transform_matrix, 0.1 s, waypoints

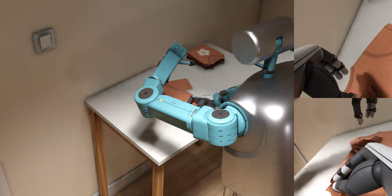R 430 47 43, 1 89 -45, 100 -1 0, 0, tips 15 38 125, 21 50 125, 5 49 126. L 623 3 108, 7 16 -98, -90 43 0, 40, tips 15 -19 124, 21 -74 126, 4 -75 125. Base. Camera -419 1008 1097, 60 -52 -60, -66 -75 0
right matrix: -0.001 1.000 0.008 0.430 0.451 -0.007 0.892 0.047 0.892 0.004 -0.451 0.043; gripper: 0.000; thumb: 0.015 0.038 0.125; index: 0.021 0.050 0.125; middle: 0.005 0.049 0.126
left matrix: -0.423 -0.903 0.074 0.623 -0.889 0.430 0.159 0.003 -0.175 0.002 -0.985 0.108; gripper: 0.040; thumb: 0.015 -0.019 0.124; index: 0.021 -0.074 0.126; middle: 0.004 -0.075 0.125
base: 0.000 0.000 0.000

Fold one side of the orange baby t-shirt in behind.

right matrix: -0.001 1.000 0.007 0.430 0.443 -0.006 0.897 0.045 0.897 0.004 -0.443 0.041; thumb: 0.021 0.080 0.102; index: 0.018 0.025 0.111; middle: 0.005 0.034 0.117
left matrix: -0.422 -0.904 0.076 0.624 -0.888 0.428 0.167 0.003 -0.183 0.003 -0.983 0.108; thumb: 0.015 -0.018 0.124
